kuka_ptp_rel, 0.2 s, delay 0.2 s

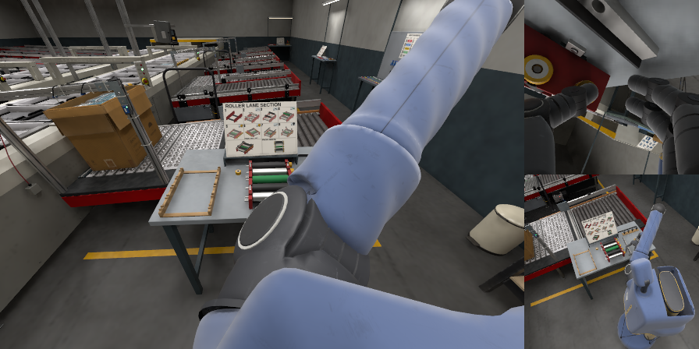R joints 42 133 -128 108 30 55 -60, 47 -746 49, 66 45 -60, -71 63 -31, 35, tips 0 -28 176, 15 29 178, -15 29 178. Torso joints 673. Base. Head -74 37. Camera 74 -94 653, 22 -77 -60, -96 -28 0

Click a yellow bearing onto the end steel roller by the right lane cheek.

PTP_REL {A1 -0.13, A2 -0.04, A3 0.20, A4 0.13, A5 -0.07, A6 -0.19, A7 0.02}
GRIP(39.2)
SET_thumb({thumb_x 0.0, thumb_y -2.0, thumb_z 0.0})
